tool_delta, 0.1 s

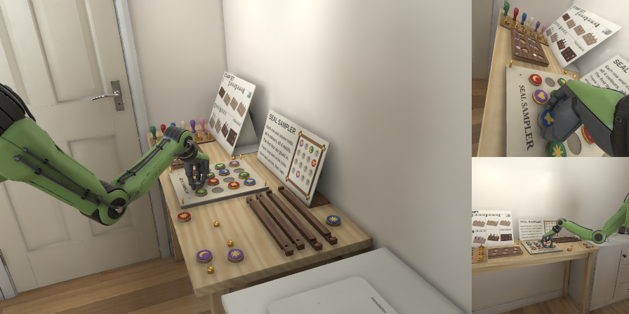R -167 532 1069, 0 100 0, 38 0 93, 32, tips 15 21 124, 24 68 126, 6 68 125, -10 42 56. Base. Camera 561, -3 39 92, 100 7 0

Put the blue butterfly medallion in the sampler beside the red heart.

R500500500500500500485t500504500i499497500m500498500r500500500 B500500500
